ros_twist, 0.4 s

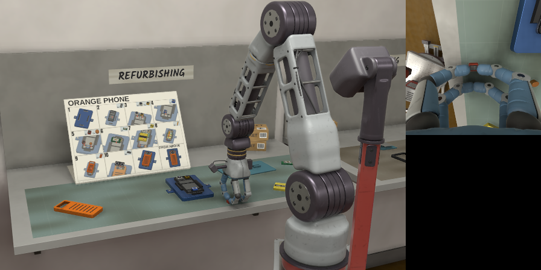R 540 -293 2, 1 -1 -100, 52 -86 1, 10, tips 18 -12 130, 18 14 130, -18 6 131, -18 -6 131. Base. Camera 437 1169 661, 14 -95 -29, -99 -14 1

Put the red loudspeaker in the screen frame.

twist: {linear: {x: 0.028, y: -0.007, z: 0.075}, angular: {x: -0.10, y: -0.08, z: 0.01}}
gripper: {position: 0.000}
thumb: {thumb_x: 0.000, thumb_y: 0.003, thumb_z: -0.001}
index: {index_x: 0.000, index_y: -0.006, index_z: -0.003}
middle: {middle_x: 0.000, middle_y: -0.006, middle_z: -0.002}
ring: {ring_x: 0.000, ring_y: 0.006, ring_z: -0.002}
cmd_vel: {linear: {x: 0.000, y: 0.000}, angular: {z: 0.000}}
